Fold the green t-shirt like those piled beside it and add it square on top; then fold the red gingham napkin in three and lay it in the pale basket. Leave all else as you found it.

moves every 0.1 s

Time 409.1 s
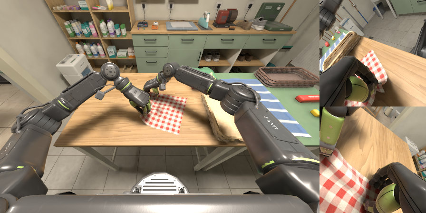C550 R491617370499600500403499525033t515523624i521571626m504571625r487571622l472573609e571568317 L483606332507600497408508539000t513452620i519444626m504447624r487451622l472449609e403579300 E500550

R501503499
hold
hold
Rt500503500i500497500m500499500r500494500l500493500
R502503499t501512498i500493499m500496499
Rt502524494i500487497m500493498r500495500
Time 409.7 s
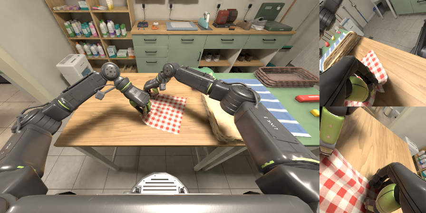C550 R491617370499600500403499525023t516530623i521566625m504568625r487566622l472567609e571568317 L483606332507600497408508539000t513452620i519444626m504447624r487451622l472449609e403579300 E500550

R502503499t503533487i499482494m500490497r500497500l500497500
R503502498t502525489i499485495m500491497r500496500l500497500
Rt501512495m500494499r500495500l500496500
R503501499t501508497i500490497r500496500l500496500
R503501499t501505499i500491498m500499501r500496500l500496500
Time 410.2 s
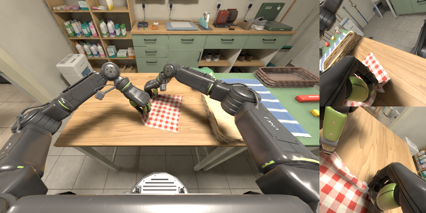C550 R491618370499600500403499524000t516547618i521560624m504558623r487560622l472562609e572569317 L483606332507600497408508539000t513452620i519444626m504447624r487451622l472449609e403579300 E500550

R502501499500500499500t500499501i500493499m500500501r500497500l500497500
Rt500496502i500495499m500500501r500497500l500497500
R502502499t499494503i500496500m500500501r500497500l500497500
Rt500494503i500498500m500501501
Rt500494503i500500501
